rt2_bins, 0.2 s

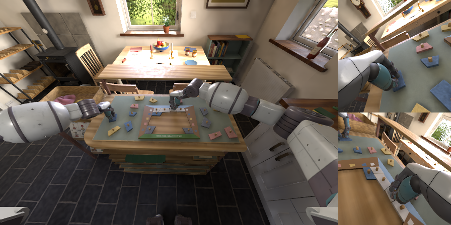R 723 -35 58, -9 12 -99, 81 58 -1, 0, tips 22 46 153, 34 63 154, 8 69 154. L 646 413 43, 6 1 -100, -96 -28 -6, 2, tips 21 -46 154, 34 -68 155, 9 -68 155. Base. Head 0 49. Camera 136 0 663, 66 0 -75, 0 -100 0

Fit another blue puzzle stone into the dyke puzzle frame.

0 127 130 124 118 115 128 255 128 128 128 128 128 128 128 128 128 128 128 128 128 128 128 255 128 126 127 128 126 127 128 127 127 128 128 128 128 128
